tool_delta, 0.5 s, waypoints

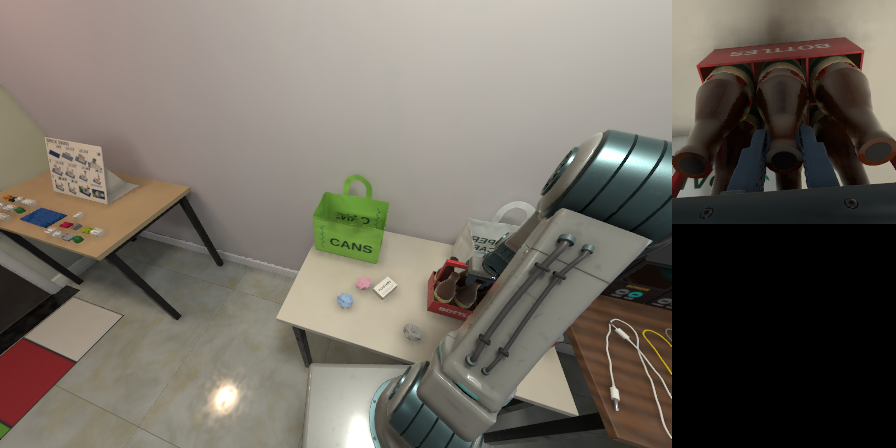R 441 635 390, 6 98 20, -95 0 30, 27. Base. Head 1 44. Camera 1528, 0 69 72, 100 0 0

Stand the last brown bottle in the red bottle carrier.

R500500497500500500518 B500500500
